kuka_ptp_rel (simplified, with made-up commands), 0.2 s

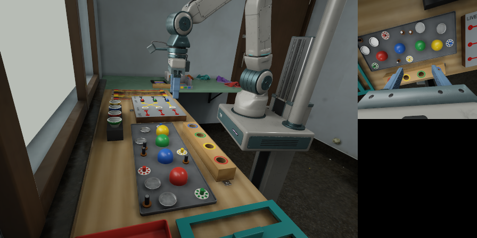R joints -24 12 -2 114 1 54 20, 452 159 233, -1 0 -100, 2 -100 0, 70. Torso joints 497. Camera 525 828 408, -13 -91 -39, -99 11 8

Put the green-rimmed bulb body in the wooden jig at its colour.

PTP_REL {A1 2.83, A2 5.81, A3 -0.89, A4 -6.23, A5 0.16, A6 0.39, A7 -4.65}
